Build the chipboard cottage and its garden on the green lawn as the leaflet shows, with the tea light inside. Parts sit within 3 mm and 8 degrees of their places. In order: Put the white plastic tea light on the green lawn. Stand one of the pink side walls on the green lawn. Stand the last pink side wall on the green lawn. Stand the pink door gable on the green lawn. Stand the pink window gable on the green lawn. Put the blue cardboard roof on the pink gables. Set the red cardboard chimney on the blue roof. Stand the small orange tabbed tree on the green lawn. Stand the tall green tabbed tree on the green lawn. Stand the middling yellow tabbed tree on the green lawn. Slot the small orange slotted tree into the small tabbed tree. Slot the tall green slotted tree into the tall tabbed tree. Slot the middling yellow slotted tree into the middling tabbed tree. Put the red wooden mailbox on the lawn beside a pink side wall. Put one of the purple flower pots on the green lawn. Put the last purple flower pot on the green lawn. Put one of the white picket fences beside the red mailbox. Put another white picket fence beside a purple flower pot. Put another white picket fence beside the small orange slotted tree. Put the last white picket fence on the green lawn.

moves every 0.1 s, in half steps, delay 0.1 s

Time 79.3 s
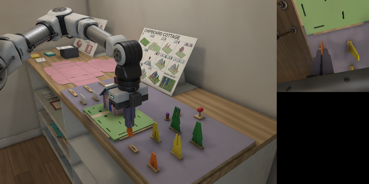C526 R495604402500600500581500559002e432533463

R455494615e387508523
R460504599e405514515
R470516577
R484524544
R494526517
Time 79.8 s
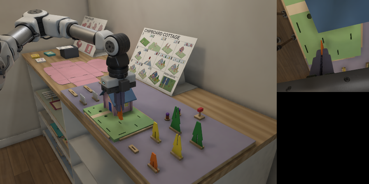C526 R486604427500600500581500559002e407535469

R500518500
hold
hold
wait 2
R500502500
R500504500
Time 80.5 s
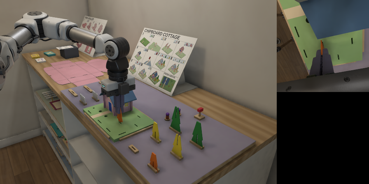C526 R485607427500600500581500559002e406537469

R500506500
R499508498
R499510498
R500510500
R500510500
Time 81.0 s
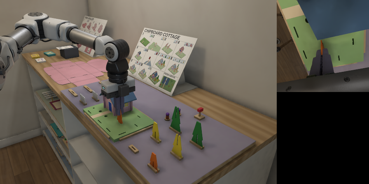C526 R485609427500600500581500559002e406537469

R500510500
hold
R500504500
hold
hold
R500500500
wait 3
R500500500500500500510
R500500500500500500506
hold
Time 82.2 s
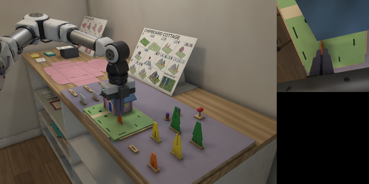C526 R485610427500600500581500559002e406538469

hold
hold
hold
hold
hold
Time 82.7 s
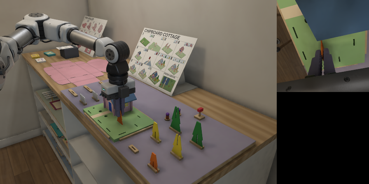C526 R485610427500600500581500559006e406538469

R500492500
R500480500500500500516
R500458500
R504442500
R536442495
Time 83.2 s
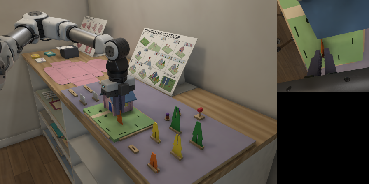C526 R485606427500600500581500559016e406536469

R572454489
R600466482500502500500
R611474481
R614476481
R615478480
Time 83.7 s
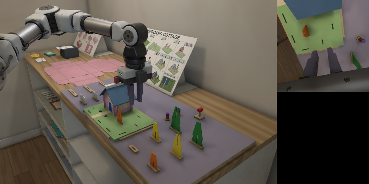C526 R503595424500600500581500558022e423531466

R615478480
R613480480
R594494483
R572510489
R539522496
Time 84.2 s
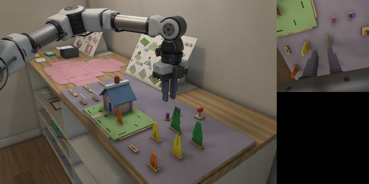C526 R530590418500600500581501558022e448531456

R515522498
R500516500
hold
hold
hold
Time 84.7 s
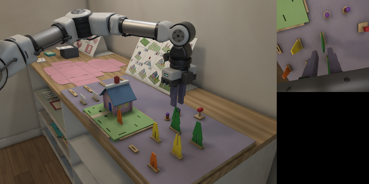C526 R535594418500600500581500558022e452534454

hold
R501508502
R502516499
R502528499
R502536499
R500534500
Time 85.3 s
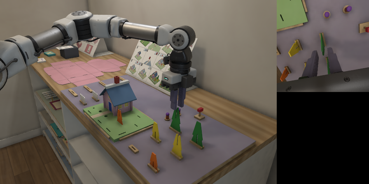C526 R536598418500600500581500558022e452535454

R500524500
R500510500
hold
hold
R500500500500500500478
hold
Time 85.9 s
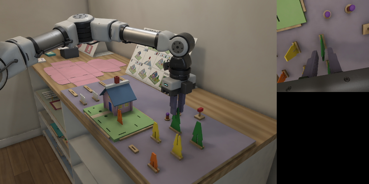C526 R536602418500600500581500558022e453538454

hold
hold
hold
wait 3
R500488500
R497476502
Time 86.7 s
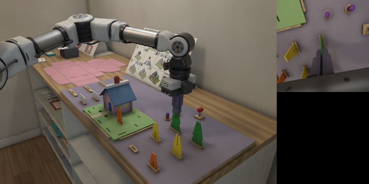C526 R536602418500600500581500558002e453538454

R479464512
R459462525
R429470545
R406482558
R391490564
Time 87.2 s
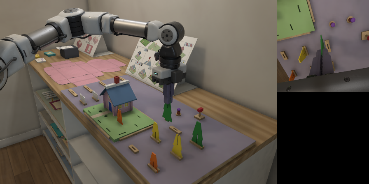C526 R526594424501600500581499558002e444533458

R395492562
R409504554
R430516542
R459526525
R484526509
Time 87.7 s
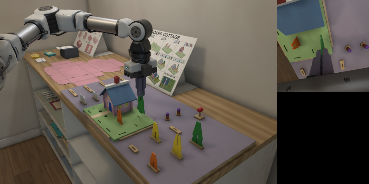C526 R505595437500600500581500558002e419532467

R498518501
R502508499
hold
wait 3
R499502498
R501506497
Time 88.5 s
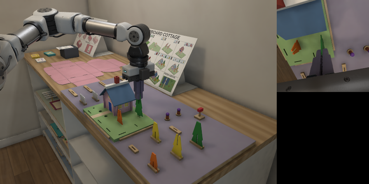C526 R503598438500600500581500558002e417533467

R501510497
R500510500
R500508500
R500508500
R500510500
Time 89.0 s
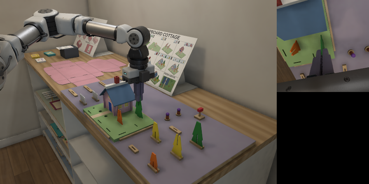C526 R503600438500600500581500558002e417534468

R500508500
hold
hold
R500502500500500500510
R500502500500500500506
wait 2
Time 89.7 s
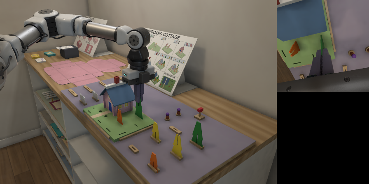C526 R503601438500600500581500558002e418535468

hold
hold
hold
hold
hold
